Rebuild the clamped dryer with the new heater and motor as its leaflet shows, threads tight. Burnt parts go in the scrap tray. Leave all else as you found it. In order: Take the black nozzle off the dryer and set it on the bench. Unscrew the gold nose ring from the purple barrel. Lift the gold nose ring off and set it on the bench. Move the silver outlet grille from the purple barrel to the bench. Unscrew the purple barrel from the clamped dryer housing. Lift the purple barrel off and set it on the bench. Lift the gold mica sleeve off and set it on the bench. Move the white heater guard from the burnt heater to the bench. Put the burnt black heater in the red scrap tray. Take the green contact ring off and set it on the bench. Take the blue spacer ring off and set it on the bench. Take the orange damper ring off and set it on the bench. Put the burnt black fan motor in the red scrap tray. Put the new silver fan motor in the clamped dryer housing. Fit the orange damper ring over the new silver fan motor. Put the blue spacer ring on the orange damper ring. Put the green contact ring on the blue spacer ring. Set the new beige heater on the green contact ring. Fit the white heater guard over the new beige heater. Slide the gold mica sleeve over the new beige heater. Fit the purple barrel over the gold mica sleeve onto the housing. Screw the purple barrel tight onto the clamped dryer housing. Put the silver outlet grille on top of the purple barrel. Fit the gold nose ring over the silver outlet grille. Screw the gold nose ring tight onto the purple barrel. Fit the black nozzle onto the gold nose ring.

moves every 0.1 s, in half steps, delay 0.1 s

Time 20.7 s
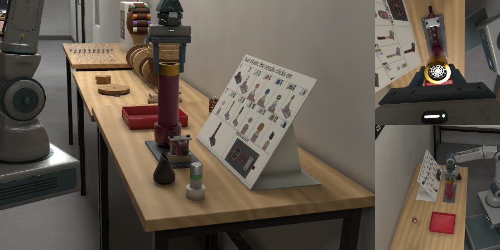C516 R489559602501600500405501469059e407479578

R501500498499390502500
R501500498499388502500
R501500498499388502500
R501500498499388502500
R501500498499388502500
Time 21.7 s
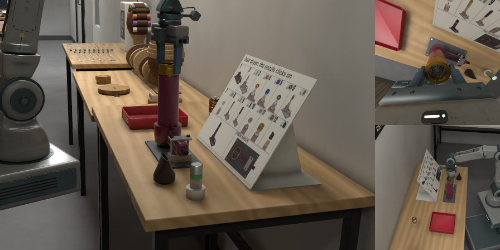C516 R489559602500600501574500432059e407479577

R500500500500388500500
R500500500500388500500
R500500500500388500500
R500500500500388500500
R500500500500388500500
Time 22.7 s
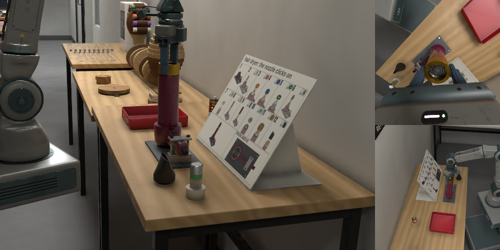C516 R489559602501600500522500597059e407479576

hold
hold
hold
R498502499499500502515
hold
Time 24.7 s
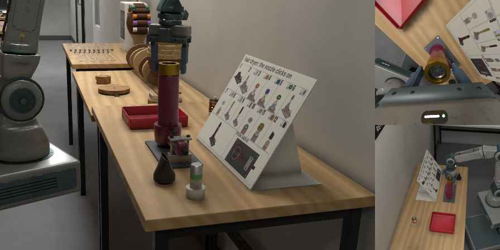C516 R489559602500600500591500459074e407479577

R500500500500604500500
R500500500498604499500
R500500500498604499500
R500500500500604500500
R500500500500604500500
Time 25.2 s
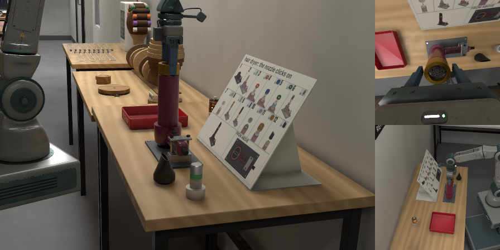C516 R489559602500600500517500401074e407479577

R500500500500604500500
R500500500501604498500
R500500500499604497500
R500498500498604499500
R500500500500604500500
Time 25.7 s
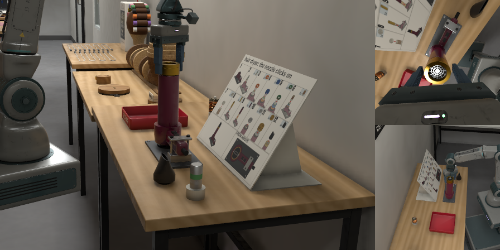C516 R489559602501600500428500431074e407479577

R501500498500604500500
R500500500500604500500
R499500502500602500500
R500500500500604500500
R499500497500604500500
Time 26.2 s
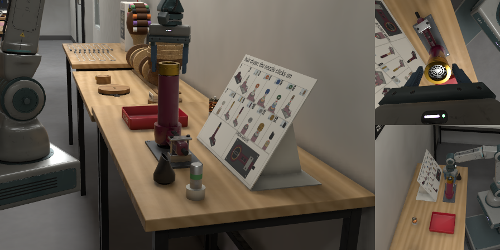C516 R489559602500600500402500520074e407479578

R500500500498604499500
R499500502498604499500
R500500500501580498500
R500500500501538498500
R500498500500510500500
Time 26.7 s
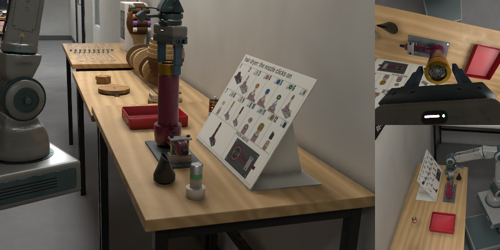C516 R489559602500600501450500587074e407479578

hold
R500500500500500500477
hold
hold
hold
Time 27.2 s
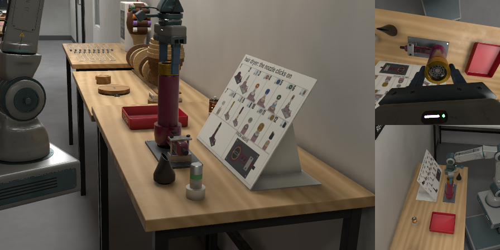C516 R489559602500600500451500587059e407479578

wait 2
R500500500500454500500
R500500500500406500500
R500500500500390500500
R500500500500390500500
R501500498500388500500
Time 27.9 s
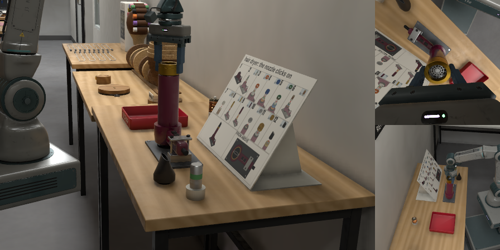C516 R489559602501600500409500541059e407479578

R501500498499388502500
R501500498499388502500
R501500498499388502500
R501500498499388502500
R501500498499390502500
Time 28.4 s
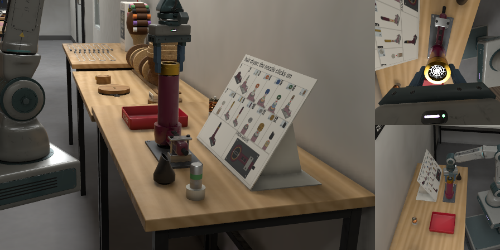C516 R489559602501600500419501441059e407479577

R501500498499390502500
R500500500499388502500
R500500500499388502500
R501500498499388502500
R501500498499388502500
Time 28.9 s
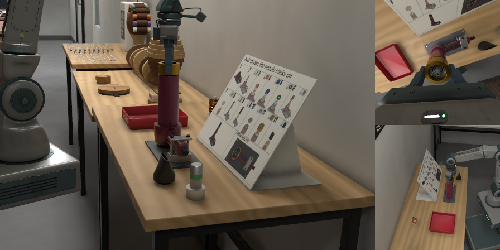C516 R489559602501600501510501400059e407479577

R501500498499388502500
R501500498499388502500
R502500501499388502500
R502500501500390500500
R502500501500390500500
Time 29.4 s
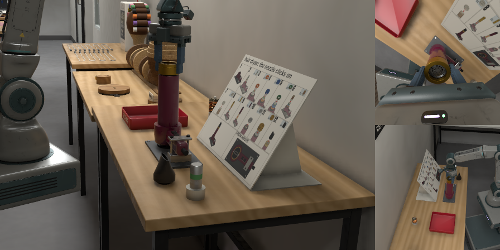C516 R489559602500600500591500459059e407479577

R502500501500388500500
R500500500500388500500
R500500500500388500500
R500500500500388500500
R500500500499388502500
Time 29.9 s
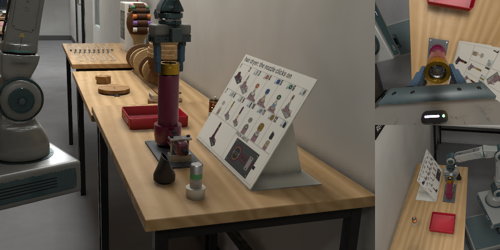C516 R489559602501600500582499558059e407479576

R500500500499388502500
R500500500499388502500
R500500500499396502500
R500500500499436502500
R500500500499476502500
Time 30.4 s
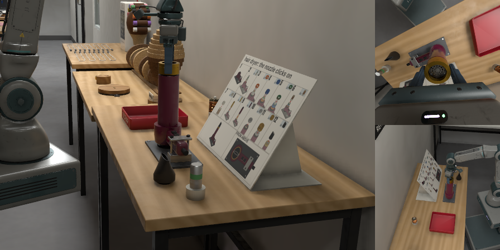C516 R489559602501600500498500600059e407479576

hold
hold
R500500500500502500515
hold
R501500498499500502500
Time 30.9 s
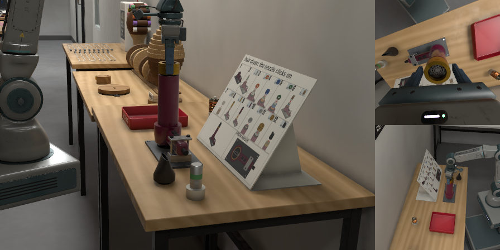C516 R489559602501600501494499600074e407479576

hold
R500500500500508500500
R500500500500544500500
R500500500500582500500
R500500500498600499500
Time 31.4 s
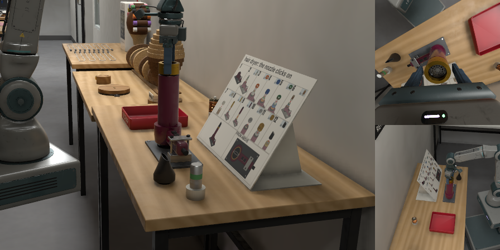C516 R489559602500600500516500599074e408479576

R500500500498602499500
R500500500500604500500
R500500500500604500500
R500500500500604500500
R500500500500604500500
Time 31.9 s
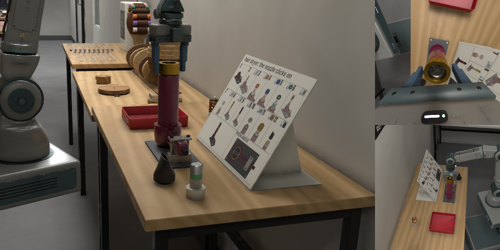C516 R489559602500600500590500543074e407479576

R500500500498604499500
R500500500498604499500
R500500500500604500500
R500500500500604500500
R500500500500604500500
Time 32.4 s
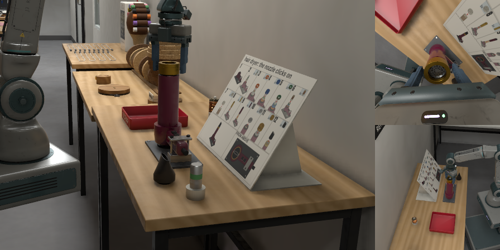C516 R489559602500600500586500450074e407479577

R500500500500604500500
R500500500500604500500
R500500500498602499500
R500500500498602499500
R500500500500604500500
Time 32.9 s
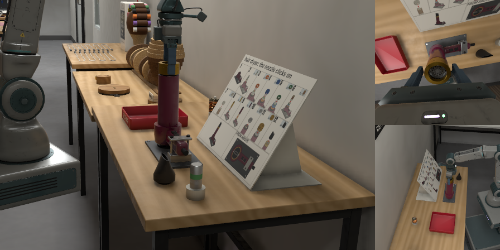C516 R489559602500600500508500400074e407479577

R500500500500604500500
R500500500500604500500
R500498500500604500500
R500498500498604499500
R500500500498604499500
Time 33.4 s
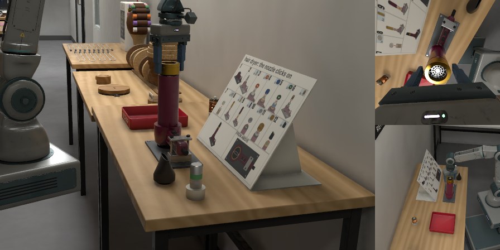C516 R489559602500600500422500438074e407479577

R500500500501604498500
R501500498501604498500
R498500499500604500500
R499500502500604500500
R500500500498604499500
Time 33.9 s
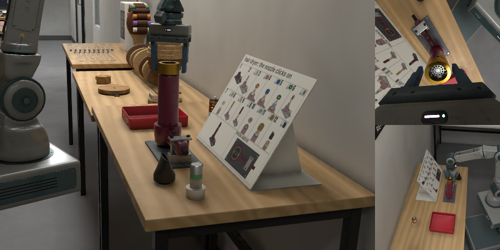C516 R489559602500600501405500530074e407479577

R500500500498604499500
R500500500500596500500
R500500500500560500500
R500500500500522500500
R500500500
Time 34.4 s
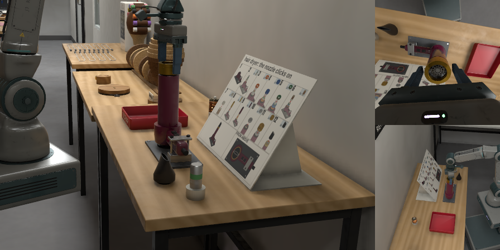C516 R489559602500600500451500587074e407479578

R500500500500500500477
hold
hold
hold
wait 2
R500500500500456500500
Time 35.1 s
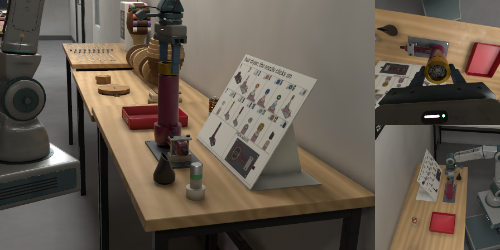C516 R489559602500600500452500587059e407479578

R500500500500414500500
R501500498500400500500
R501500498500398500500
R501500498502398501500
R501500498502398501500
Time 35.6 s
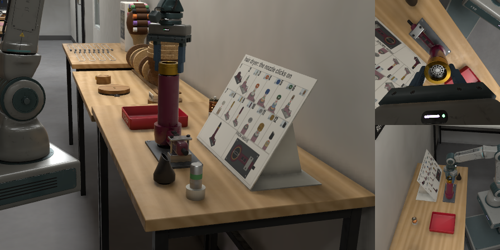C516 R489559602501600500404500527059e407479577

R501500498499398502500
R501500498499398502500
R501500498501398503500
R501500498501396503500
R501500498499396502500
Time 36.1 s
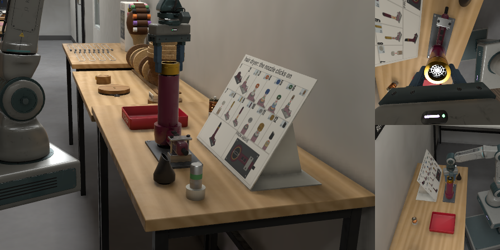C516 R489559602501600501422501437059e407479577

R501500498499398502500
R501500498499398502500
R503500499499398502500
R503500499499398502500
R503500499499398502500
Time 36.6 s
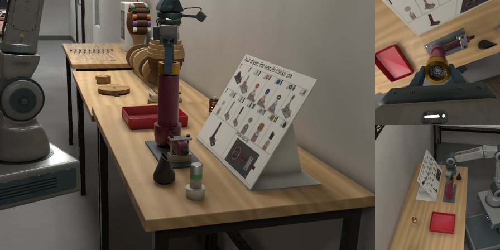C516 R489559602500600501507501400059e407479577

R503500499500398500500
R503500499500398500500
R503500499500396500500
R503500499500396500500
R502500501500398500500
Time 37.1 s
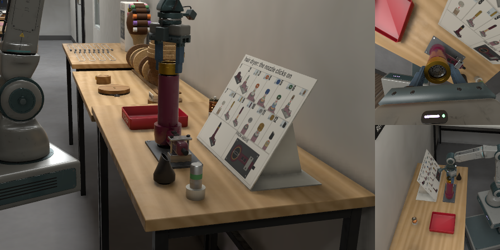C516 R489559602500600501586500449059e407479576

R502500501500398500500
R502498501500398500500
R502498501500404500500
R500496500500440500500
R500494500500478500500
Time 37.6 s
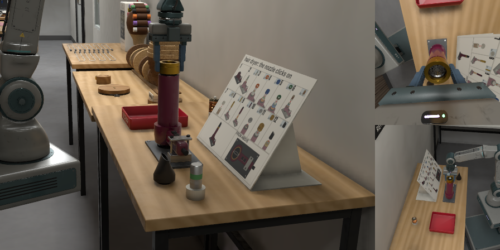C516 R489558602500600500594500535059e407479576

hold
R500498500
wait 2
R502470501500508500500
R504442505500518500500
R510430519500526500500
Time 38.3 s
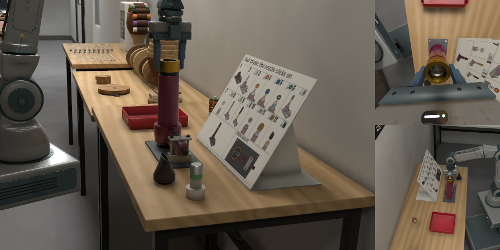C516 R489555602500600500593500537059e407479576

R521436536500532500500
R532458555500536500500
R539482566500538500500
R544506571500538500500e551518548
R542522570500536500500
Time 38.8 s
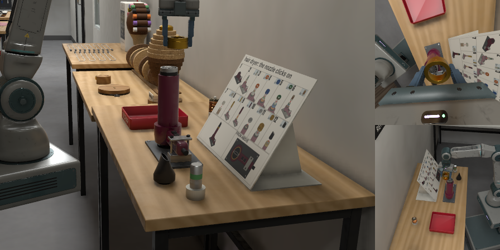C516 R497542615500600500600500504059e416482584

R538534568500536500500
R537544563501538498500
R534552559501538498500
R532556555501536498500
R532560551500536500500
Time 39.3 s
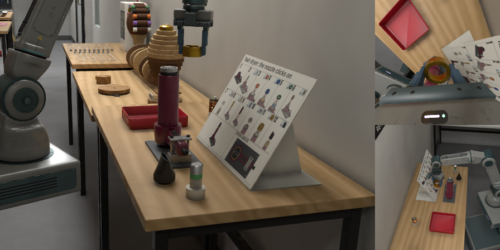C516 R506552631500600500596500472059e426487594

R530566546500536500500
R525570543501536498500
R520572538501538498500
R519574533500538500500
R518578530500536500500
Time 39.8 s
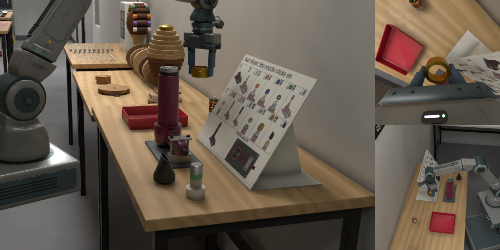C516 R513570644500600500581500441059e436495604

R515580526501536498500
R514580521501536498500
R510582519500536500500
R508582515500536500500
R506584510501538498500
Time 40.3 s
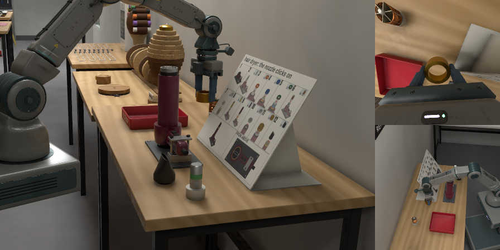C516 R517592651500600500556500417059e443504613

R504582505501536498500
R503572504500528500500
R501560503500520500500
R500538500
R500518500
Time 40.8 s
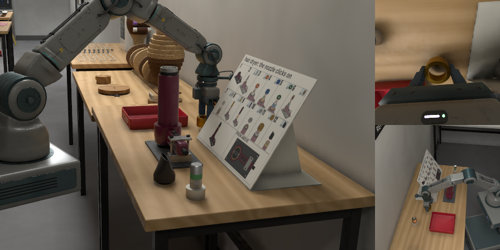C516 R518612652500600500530500405059e447513620

R500506500500500500500
hold
hold
R500500500500500500521
hold
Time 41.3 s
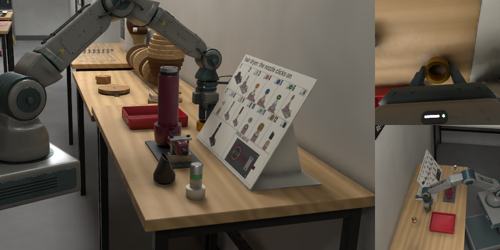C516 R518615652500600500529500404059e448514620

hold
hold
R501484498
R501456498
R499426497
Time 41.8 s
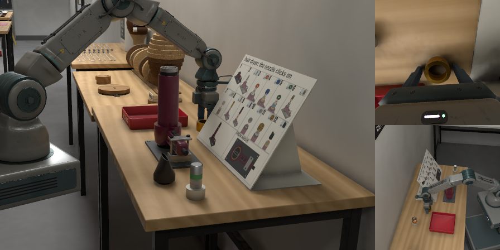C516 R518614652500600500529500404080e448513620

R498406499
R495398493500500500490
R490396481
R483398468
R475404457
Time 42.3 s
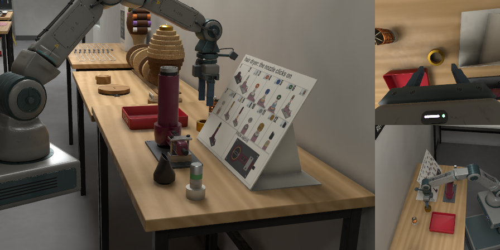C516 R517589650500600501529500404070e441504614

R468412449
R466418441
R461424434
R457430427
R455438424
